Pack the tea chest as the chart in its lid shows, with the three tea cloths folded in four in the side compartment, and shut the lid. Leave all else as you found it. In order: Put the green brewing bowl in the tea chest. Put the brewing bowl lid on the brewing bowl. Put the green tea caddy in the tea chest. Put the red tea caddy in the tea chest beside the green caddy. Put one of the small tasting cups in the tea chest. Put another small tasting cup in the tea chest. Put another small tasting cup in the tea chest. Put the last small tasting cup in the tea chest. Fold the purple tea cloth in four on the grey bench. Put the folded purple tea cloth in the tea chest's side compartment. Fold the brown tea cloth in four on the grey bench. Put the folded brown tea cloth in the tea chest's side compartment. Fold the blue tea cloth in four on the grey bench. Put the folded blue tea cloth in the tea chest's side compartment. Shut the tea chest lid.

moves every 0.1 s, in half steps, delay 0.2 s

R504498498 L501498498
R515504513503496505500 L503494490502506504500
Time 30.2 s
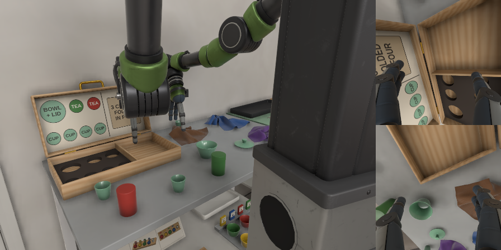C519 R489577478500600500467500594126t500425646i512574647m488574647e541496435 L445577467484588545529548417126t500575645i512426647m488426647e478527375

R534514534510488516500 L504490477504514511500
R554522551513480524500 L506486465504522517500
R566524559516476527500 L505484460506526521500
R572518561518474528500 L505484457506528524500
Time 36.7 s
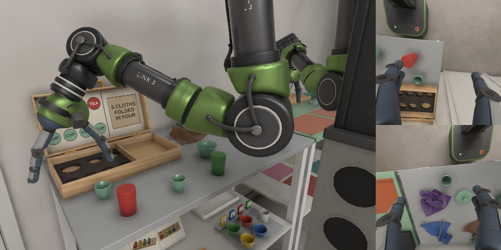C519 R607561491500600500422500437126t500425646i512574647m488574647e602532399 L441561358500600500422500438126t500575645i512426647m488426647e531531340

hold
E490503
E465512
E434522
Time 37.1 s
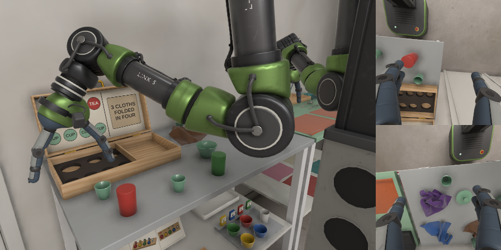C519 R607561492500600500422500438126t500425646i512574647m488574647e602532399 L441561359500600500422500438126t500575645i512426647m488426647e531531340

E411529
E409530
E429523
hold
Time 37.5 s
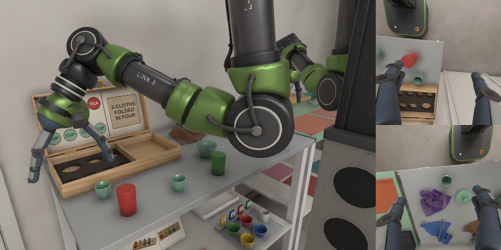C519 R607561492500600500422500438126t500425646i512574647m488574647e602532399 L441561359500600500422500438126t500575645i512426647m488426647e531531340

hold
hold
hold
hold
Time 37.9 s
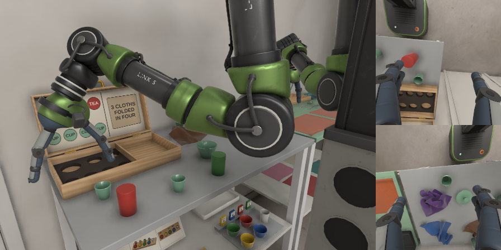C519 R607561492500600500422500438126t500425646i512574647m488574647e602532399 L441561359500600500422500438126t500575645i512426647m488426647e531531340

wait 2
R501504498 L501504498
R501516498e500516500 L501516498e500516500
R501534498e500534500 L501534498e500534500
R501552498e500550500 L501552498e501550498
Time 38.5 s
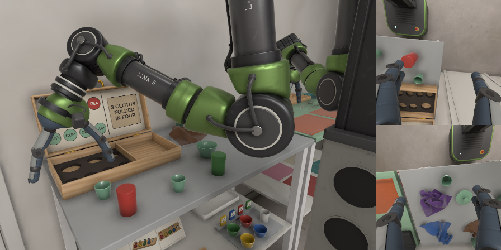C519 R607561492500600500422500438126t500425646i512574647m488574647e602532399 L441561359500600500422500438126t500575645i512426647m488426647e531531340

R501564498e499556497 L501564498e503556499
R501564498e499556497 L501564498e503556499
R501562498e499556497 L501562498e503556499
R501558498e500556500 L501558498e501556498
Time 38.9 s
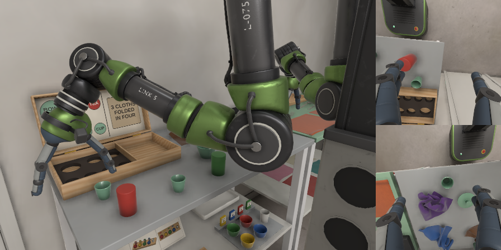C519 R607570492500600500422500438126t500425646i512574647m488574647e602538399 L441570359500600500422500438126t500575645i512426647m488426647e532538340

R501552498e499556502 L501552498e500556500
R501540498e500556504 L501540498e496556502
hold
hold
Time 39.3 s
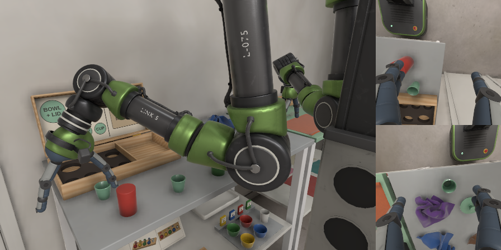C519 R607579492500600500422500438126t500425646i512574647m488574647e602547399 L441579359500600500422500438126t500575645i512426647m488426647e532547340

hold
hold
L524498530500514500500t500498500i500502500m500502500
L545494560500526500500t500495500i500505500m500505500
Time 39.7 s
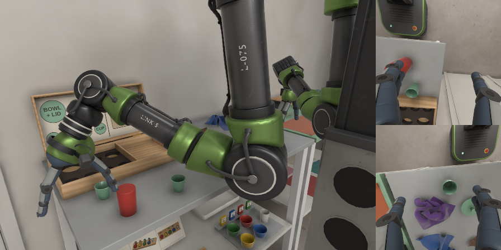C519 R607581492500600500422500438126t500425646i512574647m488574647e602552399 L441581359500600500422500438126t500575645i512426647m488426647e531551340

L563490583500538500500t500495500i500505500m500505500
L569488592500542500500t500495500i500505500m500505500
L571488593501544498500t500495500i500504500m500504500
L570488595501544498500t500497501i500502501m500502501
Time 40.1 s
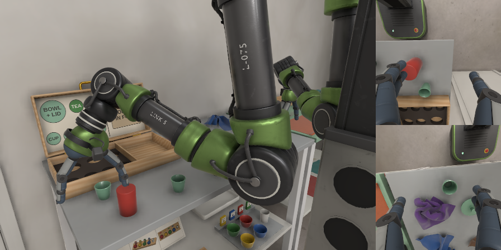C519 R607581492500600500422500438126t500425646i512574647m488574647e602552399 L447580368500600499414499449122t500570646i512431647m488431647e533551337

L570488595503544499500t500490503i500508502m500508502
L570488595503544499500t500497500i500502500m500502500
L570490595503544499500t500491501i500507501m500507501
L570490595501544498500t500487501i500510501m500510501
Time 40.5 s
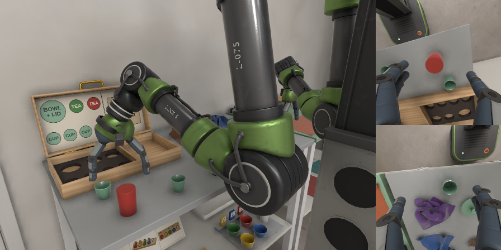C519 R607581492500600500422500438126t500425646i512574647m488574647e602552399 L458578383499600499404499471110t500564647i512436648m488436648e532550329

L571490596501544498500t500504499i500497499m500497499
L571490596501544498500t500508498
L571492596501542498500
L571496596501540498500
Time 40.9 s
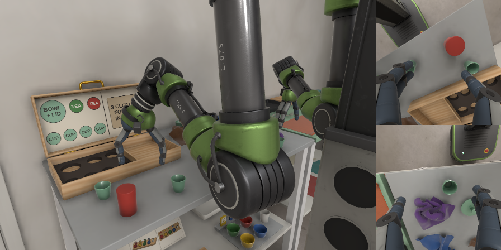C519 R607581492500600500422500438126t500425646i512574647m488574647e602552399 L469576398499600499400499495099t500558648i512441648m488441648e525551327

L572500599501536498500
L572506599501532498500
L572508599501530498500
L571510596501530498500
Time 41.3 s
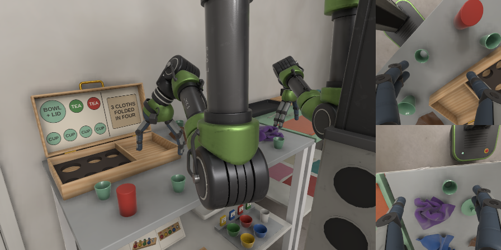C519 R607581492500600500422500438126t500425646i512574647m488574647e602552399 L480576414499600499401499517113t500565646i512435647m488435647e518552332

L571512596501530498500
L571512596501530498500
L571512596501530498500
L571510596501530498500
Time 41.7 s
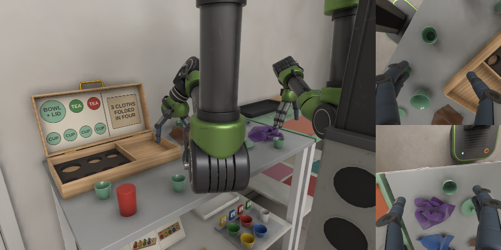C519 R607581492500600500422500438126t500425646i512574647m488574647e602552399 L492578430499600499406500533113t500566646i512435647m488435647e514553343

L571510596501528498500
L571510596501528498500
L571510596503528499500
L570512595503530499500
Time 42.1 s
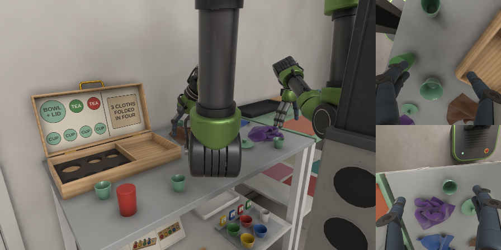C519 R607581492500600500422500438126t500425646i512574647m488574647e602552399 L503580446500600499412500548113t500566646i512435647m488435647e514553355

L570512595503530499500
L566510590501528498500
L549506565501520498500
hold
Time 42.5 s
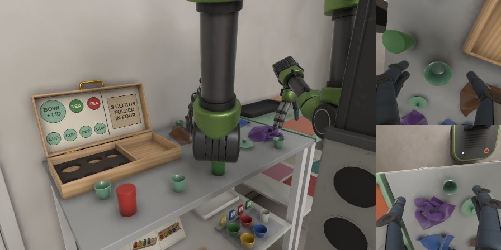C519 R607581492500600500422500438126t500425646i512574647m488574647e602552399 L514582462499600499421500561113t500566646i512435647m488435647e516551368

hold
hold
hold
hold
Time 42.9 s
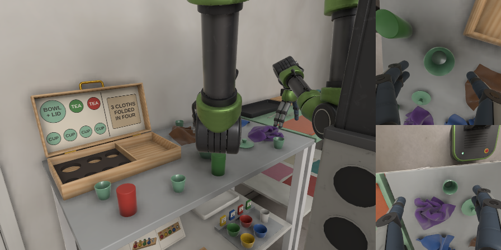C519 R607581492500600500422500438126t500425646i512574647m488574647e602552399 L519583468500600499425500566113t500566646i512435647m488435647e518549374

hold
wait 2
L498498496
hold
hold
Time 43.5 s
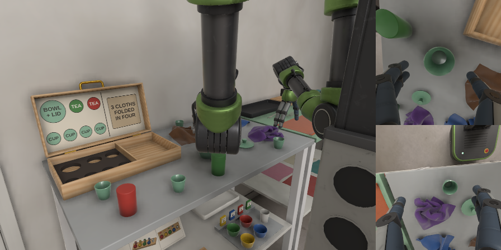C519 R607581492500600500422500438126t500425646i512574647m488574647e602552399 L519583468500600500425500566113t500566646i512435647m488435647e518549374

hold
hold
L498522499
L498544499
L498562499
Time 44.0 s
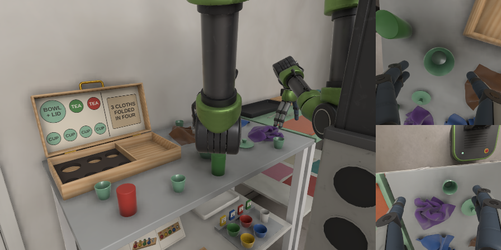C519 R607581492500600500422500438126t500425646i512574647m488574647e602552399 L519583468500600500425500566113t500566646i512435647m488435647e518549374

L498566499
L498568499
L498566499
L500548500
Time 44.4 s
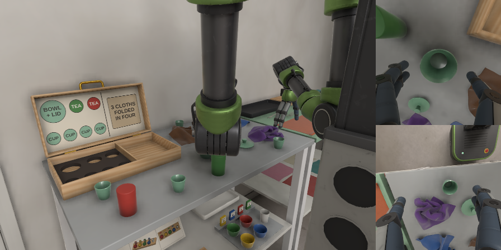C519 R607581492500600500422500438126t500425646i512574647m488574647e602552399 L518592468500600499425500566113t500566646i512435647m488435647e518550373

hold
hold
hold
hold
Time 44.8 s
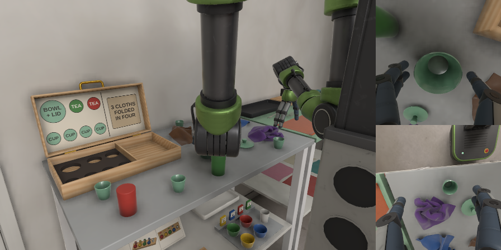C519 R607581492500600500422500438126t500425646i512574647m488574647e602552399 L518600469500600500425500566113t500566646i512435647m488435647e518550372

Lt500496500i500503500m500503500
Lt500488500i500511500m500511500
Li500511500m500511500
Lt500489500i500511500m500511500
Lt500488500i500511500m500511500
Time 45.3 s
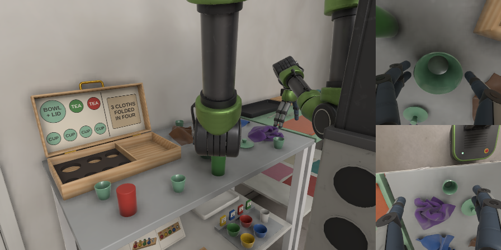C519 R607581492500600500422500438126t500425646i512574647m488574647e602552399 L518600469500600500425500566101t500559646i512441647m488441647e518550372

Lt500488500i500511500m500511500
Lt500500499i500504500m500504500
Lt500497500i500502500m500502500
Lt500493500i500504500m500505500
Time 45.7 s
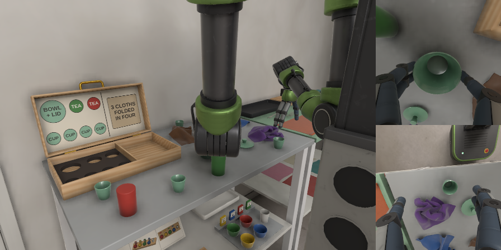C519 R607581492500600500422500438126t500425646i512574647m488574647e602552399 L518600469500600500425500566077t500546646i512453647m488453647e518550372

Lt500488500i500507500m500507500
Lt500490500m500508500
Lt500490499i500510499m500510499
L499498497m500511499
hold
Li500509500
hold
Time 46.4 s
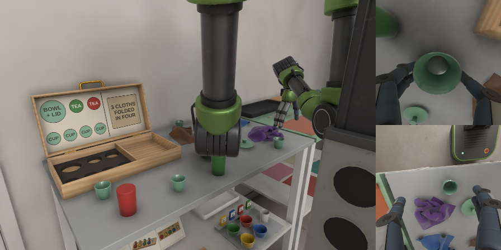C519 R607581492500600500422500438126t500425646i512574647m488574647e602552399 L518600469500600500425500566074t500545645i512454646m488454646e518550372

hold
L499462497
L498424496
L487396494
L470394488502498501500
L441416481502494501500
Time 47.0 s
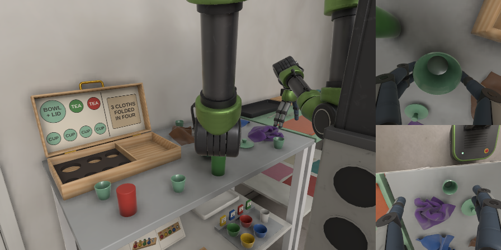C519 R607581492500600500422500438126t500425646i512574647m488574647e602552399 L518593469500600500425500566074t500545645i512454647m488454646e518550373

L415444473500490500500
L397470467500488500500
L388486463500488500500
L386494462500488500500
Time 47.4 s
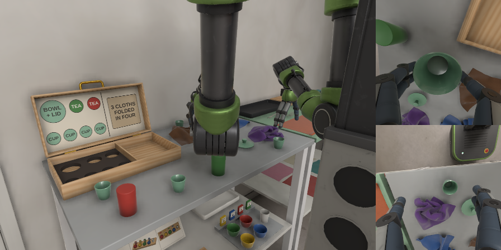C519 R607581492500600500422499438126t500425646i512574647m488574647e602552399 L511581467500600501424499565074t500545645i512454647m488454646e516550372

L385496461500486500500
L385496464500486500500
L385496464499486502500
L385496464499488502500
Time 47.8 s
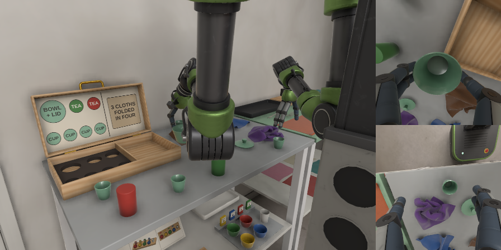C519 R607581492500600500422500438126t500425646i512574647m488574647e602552399 L493580461501600501419500559074t500545645i512454647m488454646e512551369

L386496462501486503500
L386496462502486501500
L386496462502486501500
L384496463499488502500
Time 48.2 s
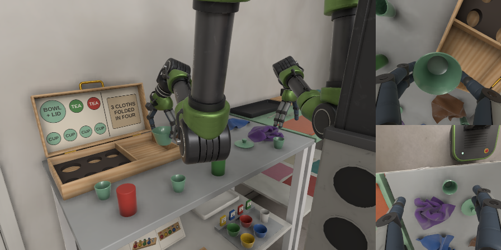C519 R607581492500600500422500438126t500425646i512574647m488574647e602552399 L474579456500600500415500553074t500545645i512454647m488454646e509551367

L385496464499488502500
L385496464499486502500
L386498462500486500500
L385498464502486501500
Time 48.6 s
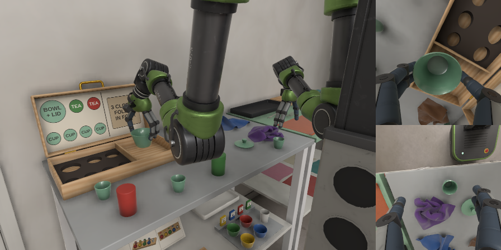C519 R607581492500600500422500438126t500425646i512574647m488574647e602552399 L456579450500600500412500547074t500545645i512454647m488454646e505551367

L384498466502486501500
L385500468501486503500
L383502472499484502500
L383506475499482502500
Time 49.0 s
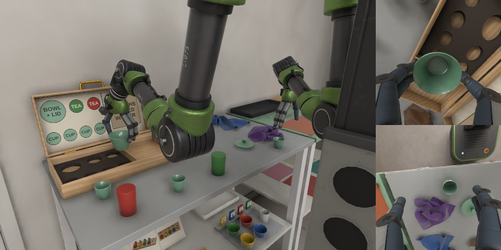C519 R607581492500600500422500438126t500425646i512574647m488574647e602552399 L437579445501600501408500540074t500545645i512454647m488454646e499550369

L384508477499480502500
L384508477501480503500
L384508477502480501500
L384508477502482501500
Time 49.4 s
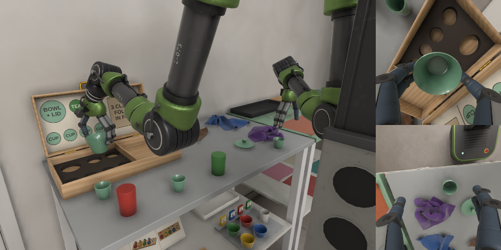C519 R607581492500600500422500438126t500425646i512574647m488574647e602552399 L416580441500600500404500529074t500545645i512454647m488454646e488546374

L390508479500482500500
L420506484
hold
hold
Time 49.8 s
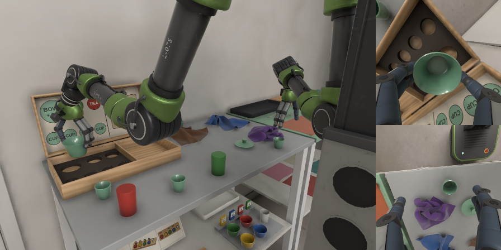C519 R607581492500600500422500438126t500425646i512574647m488574647e602552399 L399582438501600500402501521074t500545645i512454647m488454646e480542377

L499496497501498503500
hold
hold
hold
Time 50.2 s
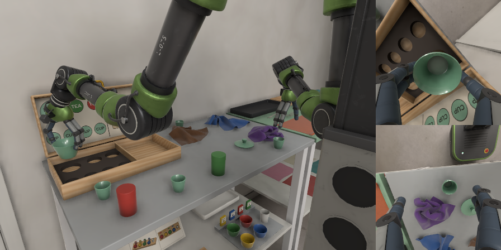C519 R607581492500600500422500438126t500425646i512574647m488574647e602552399 L394582437500600500402500517074t500545645i512454647m488454646e476540378

L502514501
L502528501
L503540502
L503542502
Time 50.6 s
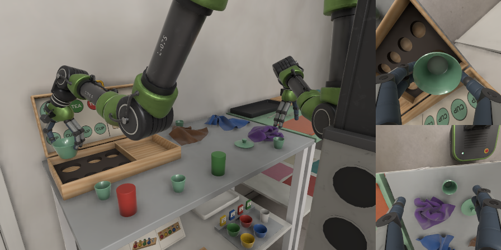C519 R607581492500600500422500438126t500425646i512574647m488574647e602552399 L394583437500600500401500517074t500545645i512454647m488454646e477540378

L502530501
L502516501
hold
hold
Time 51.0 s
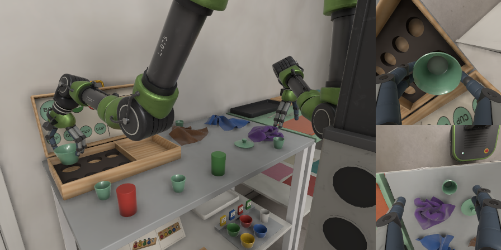C519 R607581492500600500422500438126t500425646i512574647m488574647e602552399 L394589437500600500401500517074t500545645i512454647m488454646e477540378

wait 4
L503496499
hold
hold
hold
L502498497
L502502497
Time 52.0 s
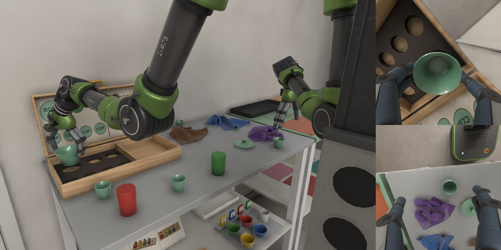C519 R607581492500600500422500438126t500425646i512574647m488574647e602552399 L394590438500600500401500517074t500545645i512454647m488454646e477540378

L502506497
L501510498
L501512498
L501512498
L501512498
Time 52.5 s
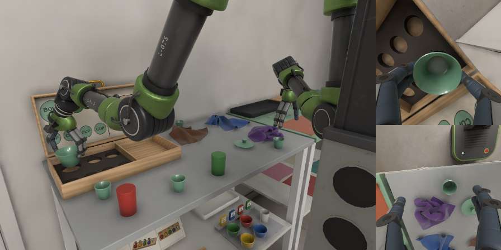C519 R607581492500600500422500438126t500425646i512574647m488574647e602552399 L394591437500600500401500517074t500545645i512454647m488454646e477540378

L501512498
L501512498
L501512498
L501512498
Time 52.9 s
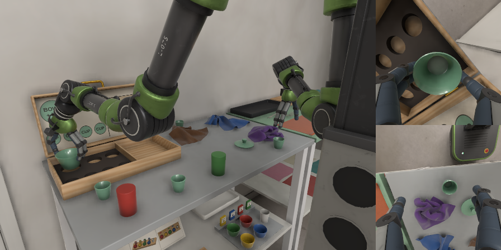C519 R607581492500600500422500438126t500425646i512574647m488574647e602552399 L394594437500600500401500517074t500545645i512454647m488454646e477540378

L501512498498500499500
L501510498
L501510498
L501512498
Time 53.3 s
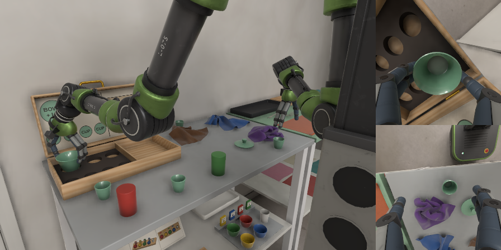C519 R607581492500600500422500438126t500425646i512574647m488574647e602552399 L394596437500600500401500517074t500545645i512454647m488454646e477540378

L501512498
L501510498
L501508498
L501498498
